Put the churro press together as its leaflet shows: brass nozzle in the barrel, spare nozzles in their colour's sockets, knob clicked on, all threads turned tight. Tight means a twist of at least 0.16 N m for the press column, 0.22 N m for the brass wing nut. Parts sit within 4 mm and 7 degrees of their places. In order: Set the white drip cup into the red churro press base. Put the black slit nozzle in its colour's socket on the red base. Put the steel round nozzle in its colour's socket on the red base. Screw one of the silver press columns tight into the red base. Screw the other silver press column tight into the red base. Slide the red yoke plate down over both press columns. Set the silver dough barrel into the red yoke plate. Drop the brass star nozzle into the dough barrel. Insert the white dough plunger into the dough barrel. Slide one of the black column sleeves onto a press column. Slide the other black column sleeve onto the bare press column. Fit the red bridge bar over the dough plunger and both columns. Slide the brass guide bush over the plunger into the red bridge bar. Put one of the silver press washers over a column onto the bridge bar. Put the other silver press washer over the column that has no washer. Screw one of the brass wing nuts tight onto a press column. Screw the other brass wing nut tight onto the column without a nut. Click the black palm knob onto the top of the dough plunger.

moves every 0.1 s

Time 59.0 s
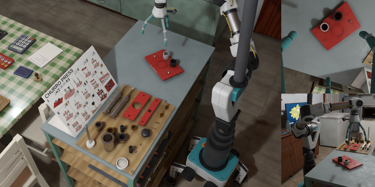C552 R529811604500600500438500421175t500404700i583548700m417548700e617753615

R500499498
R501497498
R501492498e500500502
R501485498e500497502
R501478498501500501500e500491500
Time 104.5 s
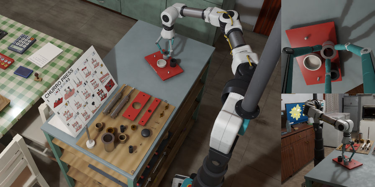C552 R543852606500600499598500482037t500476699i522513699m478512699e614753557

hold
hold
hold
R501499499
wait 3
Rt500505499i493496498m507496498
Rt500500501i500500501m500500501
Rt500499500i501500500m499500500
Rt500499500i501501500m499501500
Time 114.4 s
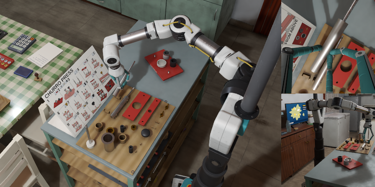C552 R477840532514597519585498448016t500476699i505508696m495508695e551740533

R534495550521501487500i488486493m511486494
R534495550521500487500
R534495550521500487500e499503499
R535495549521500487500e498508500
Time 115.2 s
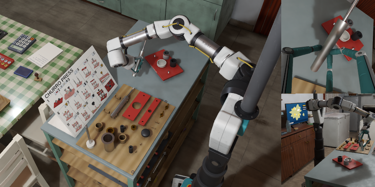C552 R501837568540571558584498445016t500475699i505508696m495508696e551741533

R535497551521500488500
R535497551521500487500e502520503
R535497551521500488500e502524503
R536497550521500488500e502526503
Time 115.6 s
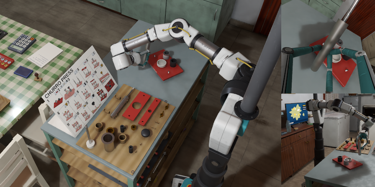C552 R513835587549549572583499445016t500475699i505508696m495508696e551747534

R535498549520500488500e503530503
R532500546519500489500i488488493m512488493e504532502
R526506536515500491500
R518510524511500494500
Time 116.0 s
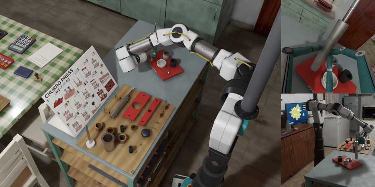C552 R524834603554527580583500444016t500476699i504508696m495508696e553755535

R509509511
R504504503
hold
hold
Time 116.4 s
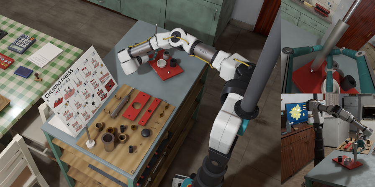C552 R527837606555521581583500444016t500476699i504509695m495508696e552760534

hold
hold
R500499499502500499500
R500500499503500498500
R500501499503500498500
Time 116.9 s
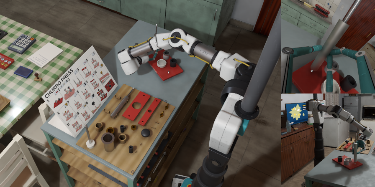C552 R527837606555520581583500444016t500476699i504509695m495508696e552761533

R499502499
R500502498
R500502498
hold
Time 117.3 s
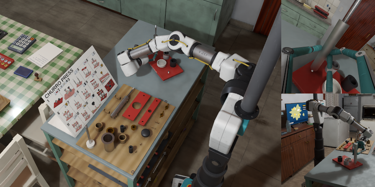C552 R526838606555518582583500444016t500476699i504509695m494508696e551763532

hold
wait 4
R502498498
hold
hold
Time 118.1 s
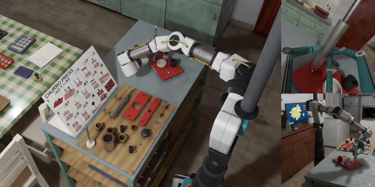C552 R527839606555518582583500444016t500476699i504509695m494508696e551763532

R501497498
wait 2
R500499498
R500501498
R500503498
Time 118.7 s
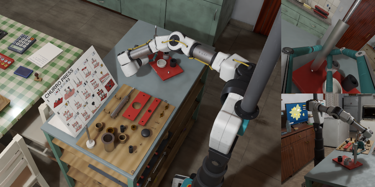C552 R526839606555518582583500444016t500476699i504509695m494508696e550763532

R501503498
hold
hold
hold
R501500499
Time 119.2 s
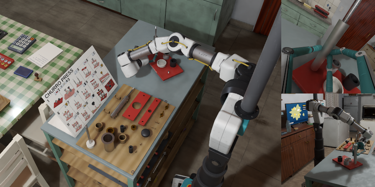C552 R527840606555518582583500444016t500476699i504509695m494508696e550765531

R501503499
hold
hold
Ri489486494m514487493
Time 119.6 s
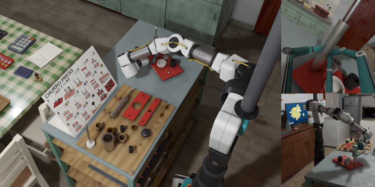C552 R527842607555518582583500444016t500476699i504509695m495508696e550766531

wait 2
Rt500511497i494493497m507494497
Rt500499500i499500500m500500501
Ri501500500m499500500
R500499498t500499500i501500500m499500500
Rt500499500i502500500m498500500
Rt500498500i503501500m498501500
Rt500491500i516506501m484506501
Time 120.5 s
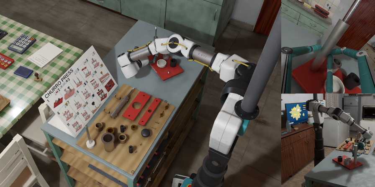C552 R527842606555518582583500444022t500473699i506511696m492510696e550766530

Rt500492500i522507502m480507502
Rt500497500i516504502m486504502
Rt500502501i506501502m494501502
R501495499497500502500t500503500
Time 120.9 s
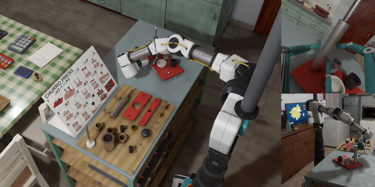C552 R526842606555518582583500444051t500466699i527516699m474516699e550766530

R501489499491500506500t500502500i500499501
R501483500485500510500
R502480500481500513500
R502481501479500514500
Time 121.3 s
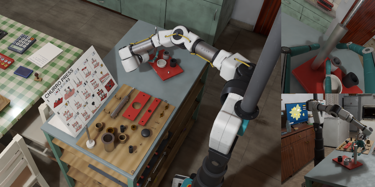C552 R526839607553533578583500444050t500468699i527516700m473516699e556756537

R501482501479500514500
R501482502479501514500
R501481502479500513500
R501481502480500513500
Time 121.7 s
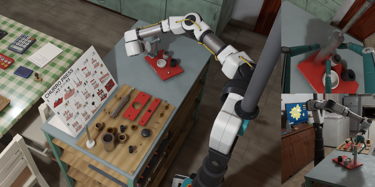C552 R526836607546558567583500444050t500468699i527516700m473516699e569746546

R501482503480500514500
R502482503480500514500
R502483504479500514500
R502483504479500514500t500504500i496497500m504497500
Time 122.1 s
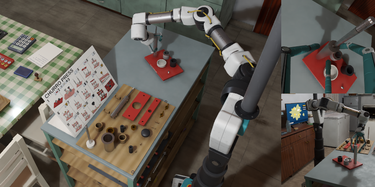C552 R526832607535578552583500444050t500468699i527516700m473516699e582741551

R502484504479500514500
R502484504480500514500t500504500i495498500m504497500
R503484504480500514500t500501500i498499500m501499500
R503485504480500514500t500506499i492495498m508495498
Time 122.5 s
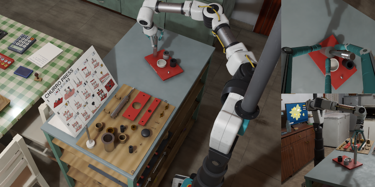C552 R525828608522592532583500444039t500473699i522513700m477513699e592741555

R503486505480500514500t500502500i499500500m501499500
R504486505479500514500t500504499i495497499m505497499
R504487504479500514500t500499501i503502501m497502501
R504489503483500511500
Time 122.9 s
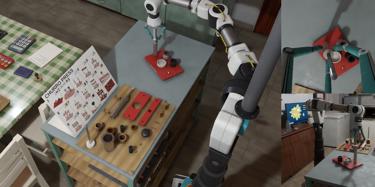C552 R525825608506599509583500444030t500477699i518510699m482510699e598743556

R502492501490500507500m497502501
hold
hold
hold
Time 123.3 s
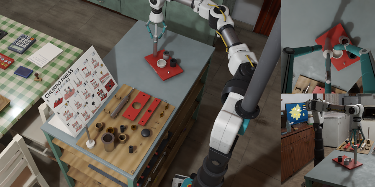C552 R525823608500600500583500444036t500475700i521512699m479512700e599744556

R501498498
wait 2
R501498498500498500500
R501498497500487500500
R501499497500474501500
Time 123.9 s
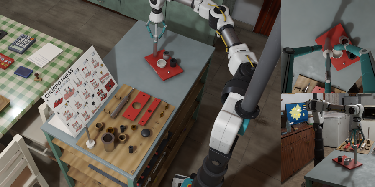C552 R525823608500600500585500447036t500475700i521512699m479512700e599744556

R501499498500463500500
R501499498500461500500t500503500i498499500m503499500
R500498498500472500500t500506500i496498500m504498500
Ri496498500m504497500
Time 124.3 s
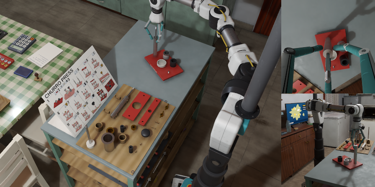C552 R525823608500600500599500483030t500479700i519511699m481511700e599745556

R501498498500496500500t500506500i496498500m504497500
R501498498500501500500t500505500i496497500m504497500
Rt500501500i496497500m505498500
R501499498500503500500t500504499i497498499m504498499
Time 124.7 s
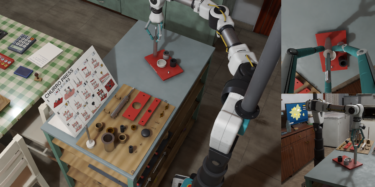C552 R525823608500600500599500486023t500482700i516509700m484509700e599745556

Rt500509497i491495496m509495496
R501499498500506500500t500514495i485492494m514491494
R501499498500523500500t500514495i484491494m515491494
R501498498500543500500m515490494
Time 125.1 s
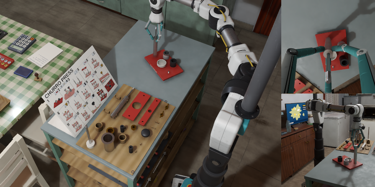C552 R525823608500600500598500478021t500484699i515508699m486509699e599745556

R501498498500558500500
R501498498500565500500i484492494
R501498498500567500500
R501498497500568500500
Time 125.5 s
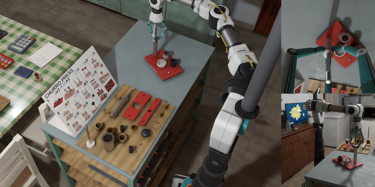C552 R525823608500600500563500422020t500484699i515509699m486509699e599745556

R501498497500568500500
R501498497500569500500e496498499
R501498497500569500500
R501498497500568500500
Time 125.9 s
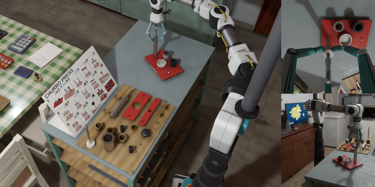C552 R525823608500600500491500400020t500484699i514508699m485509699e600744556

R501498497500568500500
R501498498500568500500
R500498498500568500500m514489494
R500498497500568500500
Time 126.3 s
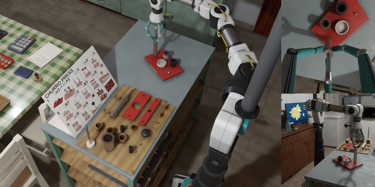C552 R525824608500600500425500434020t500484699i514509699m485509699e600744556

R500498497500569500500
R500498498500569500500
R500498498500569500500
R500498498500565500500
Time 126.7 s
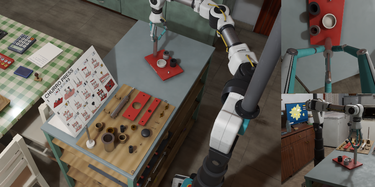C552 R525824608500600500400500505020t500484699i514509699m485508699e599744556

R501498498500547500500
hold
hold
hold
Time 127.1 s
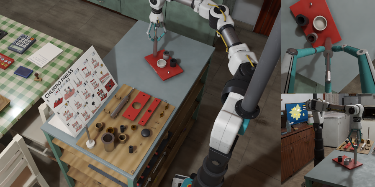C552 R525824608500600500410500544020t500484699i514509699m485508699e599744556

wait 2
Rt500506498i492496497m507494497
R500498498500499500500t500499500i500500501m500500501
R500498498500498500500i501500500m499500500
R501498498500494500500t500499500i501501500m499501500
